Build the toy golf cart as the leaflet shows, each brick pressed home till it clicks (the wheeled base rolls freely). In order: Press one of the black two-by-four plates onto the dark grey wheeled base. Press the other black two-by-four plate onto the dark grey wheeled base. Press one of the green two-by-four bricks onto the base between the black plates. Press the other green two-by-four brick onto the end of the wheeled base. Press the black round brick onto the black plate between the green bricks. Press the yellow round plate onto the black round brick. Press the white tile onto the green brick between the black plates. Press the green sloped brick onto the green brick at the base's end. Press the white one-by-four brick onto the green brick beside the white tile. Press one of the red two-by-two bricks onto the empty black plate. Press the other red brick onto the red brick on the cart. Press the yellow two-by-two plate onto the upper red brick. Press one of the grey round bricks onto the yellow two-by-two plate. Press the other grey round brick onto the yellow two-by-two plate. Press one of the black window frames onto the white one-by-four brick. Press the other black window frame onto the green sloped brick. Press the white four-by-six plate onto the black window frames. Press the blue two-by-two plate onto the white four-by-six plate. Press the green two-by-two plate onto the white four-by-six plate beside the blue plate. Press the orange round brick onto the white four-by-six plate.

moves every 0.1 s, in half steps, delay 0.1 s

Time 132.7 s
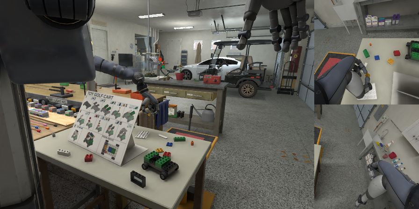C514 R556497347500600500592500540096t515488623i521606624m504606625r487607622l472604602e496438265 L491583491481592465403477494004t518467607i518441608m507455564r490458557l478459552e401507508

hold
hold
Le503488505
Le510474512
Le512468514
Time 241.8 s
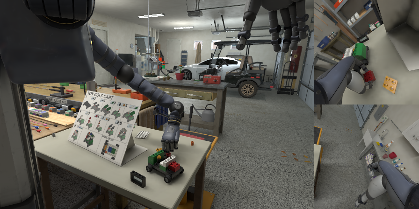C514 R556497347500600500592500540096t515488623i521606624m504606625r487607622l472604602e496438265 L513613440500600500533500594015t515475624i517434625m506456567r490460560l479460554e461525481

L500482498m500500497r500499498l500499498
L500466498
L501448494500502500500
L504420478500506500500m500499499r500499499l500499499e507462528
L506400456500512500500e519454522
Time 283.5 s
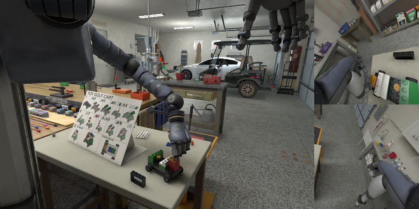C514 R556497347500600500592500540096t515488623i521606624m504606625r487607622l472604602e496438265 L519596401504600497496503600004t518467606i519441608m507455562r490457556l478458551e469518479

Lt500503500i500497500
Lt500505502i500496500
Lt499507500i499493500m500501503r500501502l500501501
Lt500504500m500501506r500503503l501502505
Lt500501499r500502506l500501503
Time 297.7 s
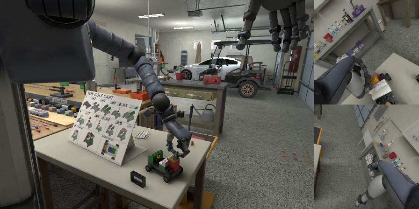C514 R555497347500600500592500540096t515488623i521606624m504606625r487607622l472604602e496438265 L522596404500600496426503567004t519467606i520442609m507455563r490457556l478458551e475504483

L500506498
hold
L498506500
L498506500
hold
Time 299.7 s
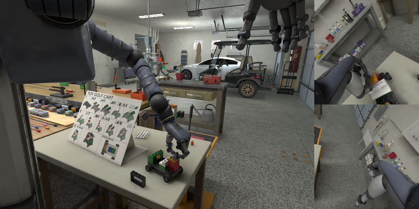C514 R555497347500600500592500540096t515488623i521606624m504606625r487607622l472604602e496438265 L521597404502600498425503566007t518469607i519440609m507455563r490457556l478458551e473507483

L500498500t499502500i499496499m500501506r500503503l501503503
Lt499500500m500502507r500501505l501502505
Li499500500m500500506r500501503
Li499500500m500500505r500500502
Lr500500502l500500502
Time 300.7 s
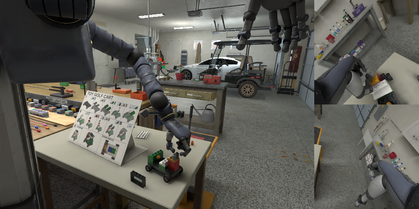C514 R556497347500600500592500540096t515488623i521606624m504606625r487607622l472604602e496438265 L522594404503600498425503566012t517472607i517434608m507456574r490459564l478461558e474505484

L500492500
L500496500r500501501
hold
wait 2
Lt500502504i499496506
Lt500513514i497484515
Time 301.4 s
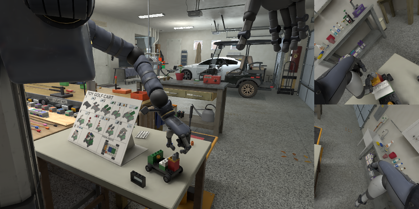C514 R556497347500600500592500540096t515488623i521606624m504606625r487607622l472604602e496438265 L521592404502600498425503566012t517472607i517434608m507456574r490460566l479461560e474503485

Lt501524517i498470516
Lt500532511i499468507
L500500500t499526503i501480500
Lt498515499i501491499
Lt498506498
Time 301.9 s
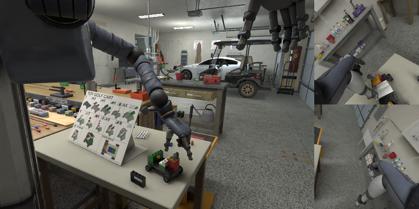C514 R556497347500600500592500540096t515488623i521606624m504606625r487607622l472604602e496438265 L522592404502600498425503566068t517509624i515396624m507456574r490460566l479461560e474503485

hold
hold
Le487516504
Le470538509
Le460552509
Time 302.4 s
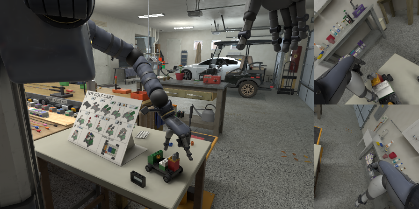C514 R556497347500600500592500540096t515488623i521606624m504606625r487607622l472604602e496437265 L522592404502600498425503567071t516512623i516396624m507456574r490460566l479461560e473505485

Le456556507
Le455558500
Le452558496
Le451558489
Le452558485
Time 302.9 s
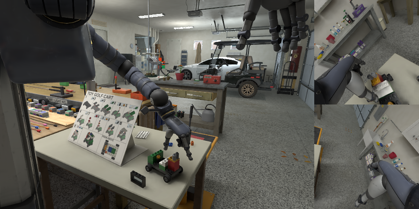C514 R556497347500600500592500540096t515488623i521606624m504606625r487607622l472604602e496438265 L522592404502600498425503567071t515512623i516396624m507456574r490460566l479461560e461520486

Le453558480
Le452556473
Le453556465
Le454554461
Le455552456
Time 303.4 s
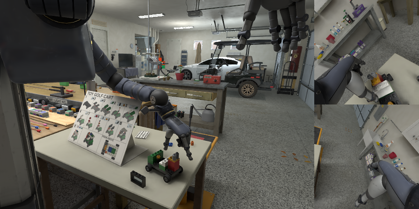C514 R555497347500600500592500540096t515488623i521606624m504606625r487607622l472604602e496438265 L522592404502600498425503566071t515512623i516396624m507456574r490460566l479461560e448535479

Le455554445
R504498513 L507498516
hold
hold
R497500495
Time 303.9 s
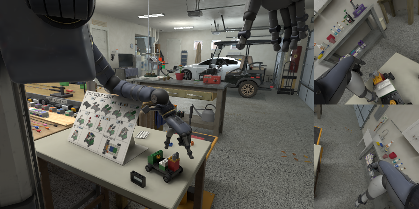C514 R556497348500600500592500540096t515488623i521606624m504606625r487607622l472604602e496437265 L523591406502600498425503566071t515512623i516396624m507456574r490460566l479461560e445538477

hold
L498500498
hold
hold
hold
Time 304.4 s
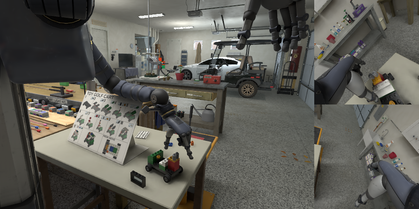C514 R555497347500600500592500540096t515488623i521606624m504606625r487607622l472604602e496438265 L522591405502600498425503566071t515512623i516396624m507456574r490460566l479461560e445538477

hold
hold
hold
hold
hold
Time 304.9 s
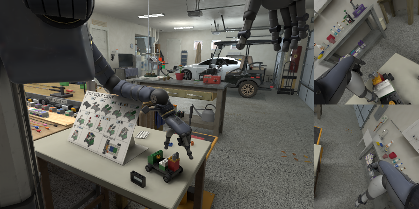C514 R555497347500600500592500540096t515488623i521606624m504606625r487607622l472604602e496438265 L522591405503600498425503566071t515512623i516396624m507456574r490460566l479461560e445538477

hold
hold
hold
hold
Le505492505
Le519476518
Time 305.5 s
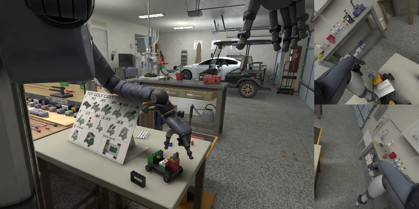C514 R555497347500600500592500540096t515488623i521606624m504606625r487607622l472604602e496438265 L522591405503600498425503566071t515512623i516396624m507456574r490460566l479461560e445538477

Le534460528
L500500500e540454529
Le540452525
L500500500500500500500e539452521
Le540452517
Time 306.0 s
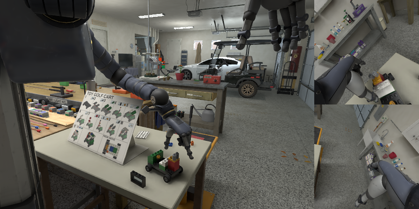C514 R556497347500600500592500540096t515488623i521606624m504606625r487607622l472604602e496437265 L522591405503600498425503566071t515512623i516396624m507456574r490460566l479461560e454528483

Le540450515
Le533460510
hold
hold
hold
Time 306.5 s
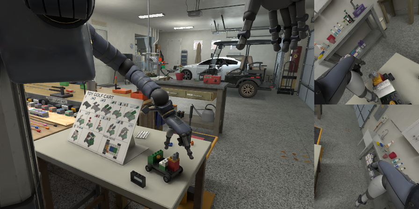C514 R556497347500600500592500540096t515488623i521606624m504606625r487607622l472604602e496437265 L522591405503600499425503566071t515512623i516396624m507456574r490460566l479461560e462518486

hold
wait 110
L500498502
L500496510502498500500
L501492529504496503500e486498512
L501484551505494505500e470500523
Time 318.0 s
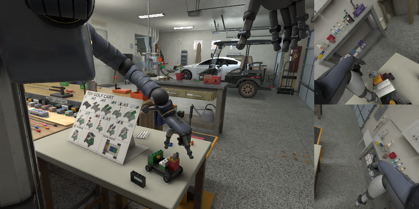C514 R555497347500600500592500540096t515488623i521606624m504606625r487607622l472604602e496437265 L522591406503600499425502566071t515512623i516396624m507456574r490460566l479461560e462518487

L497474577506492509500e458498533
L491464598508492512500e446494541
L480456614508494514500e435488547
L468446624509498516500e424482550
L453436630509504516500e418476549
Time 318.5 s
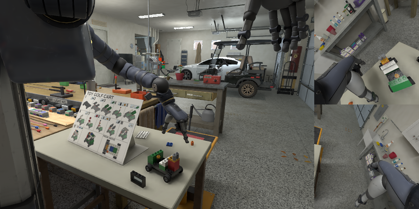C514 R556497347500600500592500540096t515488623i521606624m504606625r487607622l472604602e496437265 L520583429494600505421492561071t515512623i516396624m507456574r490460566l479461560e449516497

L441426628507510516500e415470546
L432418620506516513500e413464542
L426412609506522511500e417460534
L423412594505524509500e422458527
L426418576505526509500e431458522
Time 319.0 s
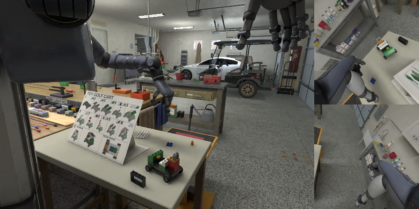C514 R555497347500600500592500540096t515488623i521606624m504606625r487607622l472604602e496437265 L505564460484598513428479567071t515512623i516396624m507456574r490460566l479461560e425508508

L435428560505524507500e442462516
L448440544503520505500e456468510
L460458530503516505500e471478505
L477476514502510502500
L493492505500504502500
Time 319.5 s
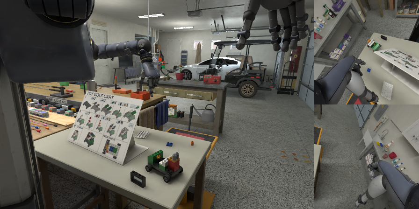C514 R555497347500600500592500540096t515488623i521606624m504606625r487607622l472604602e496437265 L488545477482596520445473579071t515512623i516396624m507456574r490460566l479461560e410498512

hold
hold
hold
hold
hold
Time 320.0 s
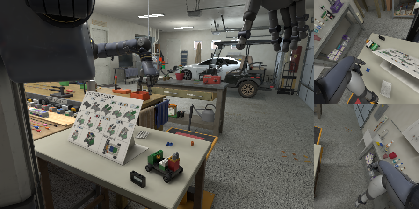C514 R555497347500600500592500540096t515488623i521606624m504606625r487607622l472604602e496437265 L486543479482596521448473581071t515512623i516396624m507456574r490460566l479461560e410497512

hold
L500500502
L501504504498500500500
L501510508496500499500e494510497
L502516513494502501500e497516495
L501522518490502500500e493516495
L500528524488502498500e487520492
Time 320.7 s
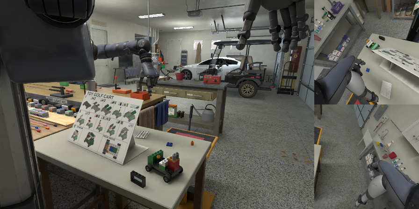C514 R555497347500600500592500540096t515488623i521606624m504606625r487607622l472604602e496437265 L486545480482597518448475582071t515512623i516396624m507456574r490460566l479461560e409499512

L497536530488500498500e484526489
R500500500 L492542535486500498500e482530487
L487548540484500497500e478528486
L480554545482498497500e474526485
L471562550485494495500e469528482
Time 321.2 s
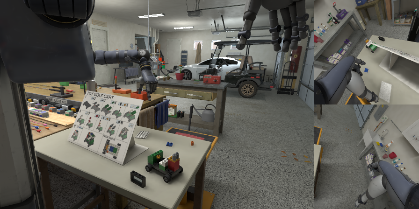C514 R556497347500600500592500540096t515488623i521606624m504606625r487607622l472604602e496437265 L485555488484599505449487585071t515512623i516396624m507456574r490460566l479461560e404506509

L460568554485492493500e463528479
L449570558485492491500e459526477
L436574562487490492500e458524474
L422576561491486492500e454522474
L408574561493484493500e450516473
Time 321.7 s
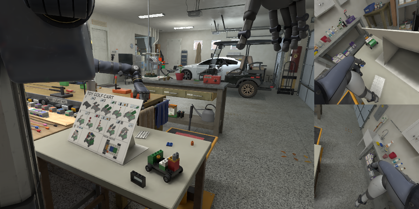C514 R556497347500600500592500540096t515488623i521606624m504606625r487607622l472604602e496437265 L475572501490599491443502582071t515512623i516396624m507456574r490460566l479461560e394513503

L396570561497484493500e450510473
L386566559499484494500e450506473
L379560554503482496500e450502473
L374552549507482497500e450496473
L370542544509484497500e454492476
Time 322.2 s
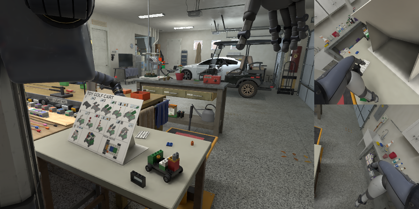C514 R555497347500600500592500540096t515488623i521606624m504606625r487607622l472604602e496438265 L444593519499599485430510570071t515512623i516396624m507456574r490460566l479461560e380516495

L371532540510484500500e457490478
L378524533510486502500e461488479
L390516527510488504500e467486482
L405510522510490504500e472486485
L420506518510492504500e478490488
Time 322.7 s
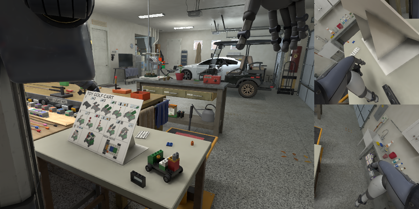C514 R555497347500600500592500540096t515488623i521606624m504606625r487607622l472604602e496437265 L410601530502600494420505560071t515512623i516396624m507456574r490460566l479461560e369513489

L437502511508494503500e481490491
L456500507506496503500e485490493
L477500504
hold
L500500500500500500500
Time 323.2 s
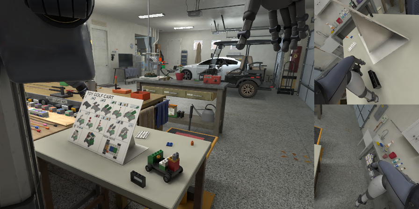C514 R555497347500600500592500540096t515488623i521606624m504606625r487607622l472604602e496437265 L394602533500600500417500556071t515512623i516396624m507456574r490460566l479461560e365511487

L502500500
hold
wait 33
L500500498t500492502i500503501
Lt500488502i500512501
hold
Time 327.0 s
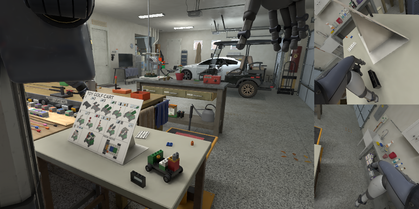C514 R556497347500600500592500540096t515488623i521606624m504606625r487607622l472604602e496437265 L395602533500600500417500556069t515510623i516397625m507456574r490460566l479461560e365511486

Lt500494500i500504499
Lt500497500i499500500
L500502500t500489501i500510501m500500499r500500498l500500499
L500510500t500499500i500501500m500500501r500499500l499500500
L500518500r500500501l500500501
